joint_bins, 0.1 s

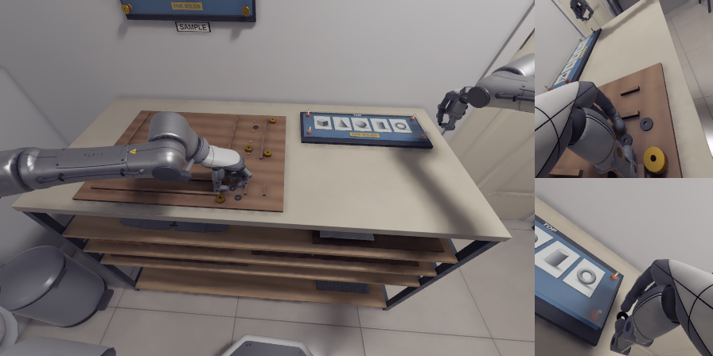R joints 81 67 -95 73 85 -37 31, 806 -476 84, 0 -1 -100, 100 0 0, 4, tips 17 36 122, 19 65 124, 7 48 70, -11 46 62. L joints 51 66 -63 130 65 -49 14, 535 151 13, 0 -1 -100, -46 89 0, 13, tips 16 -30 122, 18 -71 123, 7 -47 80, -11 -43 71. Torso joints 602. Base. Camera 134 8 518, 66 7 -75, 11 -99 0

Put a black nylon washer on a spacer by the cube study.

128 128 128 128 128 128 128 0 128 128 128 128 128 128 128 128 128 128 128 128 128 128 128 128 128 128 128 3 128 129 128 128 127 128 128 128 128 128 128 128 128 128 128 128
